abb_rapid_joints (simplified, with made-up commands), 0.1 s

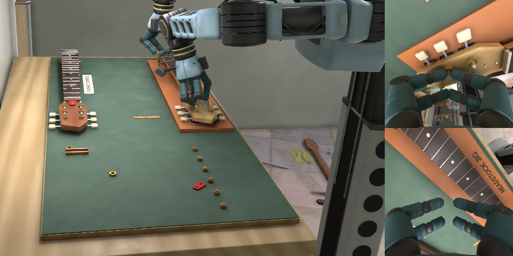R joints 113 55 -124 104 -80 73 82, 474 -265 103, 0 0 -100, -78 63 0, 13, tips 19 -15 109, 19 15 109, -19 14 109, -19 -14 109. L joints 88 13 -103 86 -74 90 -40, 382 22 59, -35 12 -93, -35 -94 1, 4, tips 19 10 109, 19 -10 109, -19 -6 108, -19 6 108. Torso joints 723. Base. Camera 581 1346 574, -12 -91 -40, -99 10 7
T_ROB_R: MoveAbsJ [113.4,54.6,-123.8,103.8,-80.3,73.1,82.5], v10, fine, tool0;
T_ROB_R: g_MoveTo 13.2;
T_ROB_R: Set_thumb [18.6,-14.8,109.4];
T_ROB_R: Set_index [18.6,14.6,108.9];
T_ROB_R: Set_middle [-18.6,14.1,108.6];
T_ROB_R: Set_ring [-18.6,-14.3,109.0];
T_ROB_L: MoveAbsJ [87.9,12.9,-102.6,85.7,-74.0,89.8,-39.6], v10, fine, tool0;
T_ROB_L: g_MoveTo 3.8;
T_ROB_L: Set_thumb [18.6,9.8,109.4];
T_ROB_L: Set_index [18.6,-10.1,109.3];
T_ROB_L: Set_middle [-18.6,-5.6,107.6];
T_ROB_L: Set_ring [-18.6,5.9,107.5];
Set_torso [723.0];
Set_base [0.0,0.0,0.0];

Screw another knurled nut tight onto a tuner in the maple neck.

T_ROB_R: MoveAbsJ [113.3,54.6,-123.8,103.7,-80.3,73.1,82.4], v10, fine, tool0;
T_ROB_R: g_MoveTo 13.0;
T_ROB_R: Set_thumb [18.6,-15.1,109.5];
T_ROB_R: Set_index [18.6,14.5,108.9];
T_ROB_R: Set_middle [-18.6,13.9,108.8];
T_ROB_R: Set_ring [-18.6,-14.1,108.9];
T_ROB_L: MoveAbsJ [90.0,7.6,-105.2,86.4,-82.1,95.2,-70.9], v300, fine, tool0;
T_ROB_L: g_MoveTo 0.0;
T_ROB_L: Set_thumb [18.6,4.0,105.4];
T_ROB_L: Set_index [18.6,-1.2,103.2];
T_ROB_L: Set_middle [-18.6,-0.3,103.7];
T_ROB_L: Set_ring [-18.6,0.7,103.7];
